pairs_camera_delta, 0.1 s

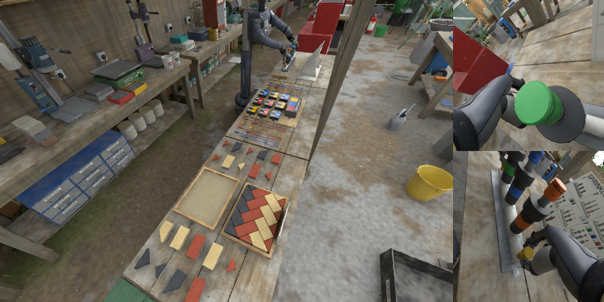R 665 -982 2124, 4 70 72, 91 -33 26, 23, tips 15 29 124, 24 66 126, 6 67 125, -10 40 66, -21 39 59. L 836 -1246 2344, 6 69 72, -96 24 -16, 40, tips 15 -18 124, 24 -73 125, 6 -72 125, -10 -40 66, -21 -39 59. Base. Camera 959, -5 -69 -72

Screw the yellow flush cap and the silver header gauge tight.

R: position x=+0 y=+0 z=+0 rotation rx=+0.1 ry=+0.0 rz=+0.1 grip=-18 thumb thumb_x=+1 thumb_y=+17 thumb_z=-5 index index_x=-1 index_y=-11 index_z=-3 middle middle_x=-1 middle_y=-9 middle_z=-3 ring ring_x=+0 ring_y=+0 ring_z=-3 little little_x=+1 little_y=+0 little_z=-3 | L: position x=+0 y=+0 z=+0 rotation rx=+0.0 ry=+0.0 rz=+0.1 grip=-16 thumb thumb_x=+1 thumb_y=-15 thumb_z=-2 index index_x=-1 index_y=+8 index_z=-1 middle middle_x=+0 middle_y=+7 middle_z=-2 ring ring_x=+0 ring_y=+0 ring_z=-3 little little_x=+1 little_y=+0 little_z=-3 | base forward=+0 left=+0 turn_left=+0.0
